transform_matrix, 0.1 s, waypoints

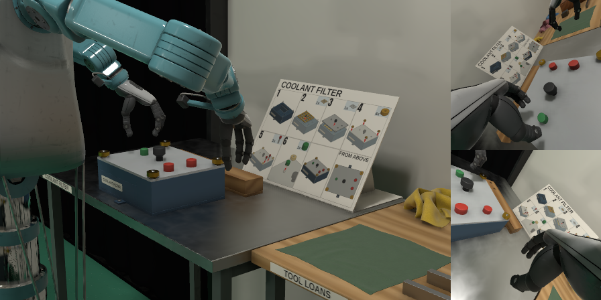R 416 -284 147, 0 0 -100, 91 41 0, 49, tips 16 15 124, 23 79 125, 6 79 125. L 399 86 154, 0 0 -100, -86 50 0, 52, tips 15 -14 125, 24 -80 126, 7 -80 126. Base. Camera -445 -1349 511, 60 76 -24, 79 -62 0
right matrix: -0.410 0.912 -0.001 0.416 0.912 0.410 0.003 -0.284 0.004 0.001 -1.000 0.147; gripper: 0.049; thumb: 0.016 0.015 0.124; index: 0.023 0.079 0.125; middle: 0.006 0.079 0.125
left matrix: -0.505 -0.863 0.003 0.399 -0.863 0.505 -0.004 0.086 0.003 -0.004 -1.000 0.154; gripper: 0.052; thumb: 0.015 -0.014 0.125; index: 0.024 -0.080 0.126; middle: 0.007 -0.080 0.126
base: 0.000 0.000 0.000

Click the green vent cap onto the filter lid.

right matrix: -0.410 0.912 -0.001 0.415 0.912 0.410 0.003 -0.284 0.003 0.000 -1.000 0.147; thumb: 0.016 0.016 0.124; middle: 0.007 0.079 0.125
left matrix: -0.509 -0.861 0.000 0.405 -0.861 0.509 0.002 0.113 -0.001 0.001 -1.000 0.170; gripper: 0.061; thumb: 0.015 -0.006 0.125; index: 0.024 -0.087 0.126; middle: 0.007 -0.087 0.126
